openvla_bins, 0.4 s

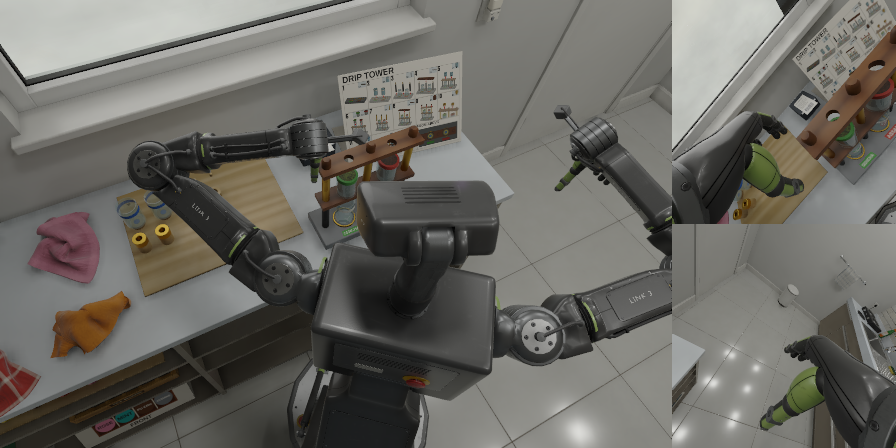R 582 -105 1030, -4 53 85, 93 -30 22, 96, tips 15 -12 123, 21 106 124, 4 106 125, -13 107 122, -28 104 102. L -57 -144 1012, -4 52 86, 16 85 -51, 75, tips 15 -2 124, 24 -92 126, 7 -92 125, -10 -40 66, -21 -39 59. Base. Camera 1941, 3 -52 -85

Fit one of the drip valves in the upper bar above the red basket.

127 128 128 128 128 128 255 128 128 128 128 128 128 128 128 128 128 128 128 128 128 128 50 136 158 129 111 98 201 128 128 128 128 128 128 128 128 128 128 128 128 128 128 128 128 128 128
